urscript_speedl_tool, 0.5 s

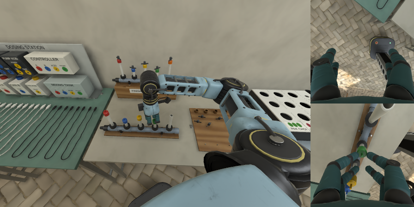R -19 441 303, 0 100 0, 31 0 -95, 16, tips 19 -15 131, 19 17 131, -19 15 131, -19 -15 131. L -462 320 -24, 0 100 0, 87 0 49, 112, tips 19 66 131, 19 -66 131, -19 -66 131, -19 66 131. Base. Head -29 47. Camera 1388, 0 73 68, 100 0 0

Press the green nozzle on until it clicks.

speedl(in_tool([0.000, 0.000, 0.000, 0.00, 0.00, 0.00]), a=5) # right
rq_move(255) # right
set_thumb([0.000, 0.013, -0.003]) # right
set_index([0.000, -0.016, -0.005]) # right
set_middle([0.000, -0.015, -0.004]) # right
set_ring([0.000, 0.016, -0.004]) # right
speedl(in_tool([0.000, 0.000, 0.000, 0.00, 0.00, 0.00]), a=5) # left
rq_move(0) # left
set_thumb([0.000, 0.000, 0.000]) # left
set_index([0.000, 0.000, 0.000]) # left
set_middle([0.000, 0.000, 0.000]) # left
set_ring([0.000, 0.000, 0.000]) # left
set_base([0.000, 0.000, 0.000])
set_head([0.00, 0.00])
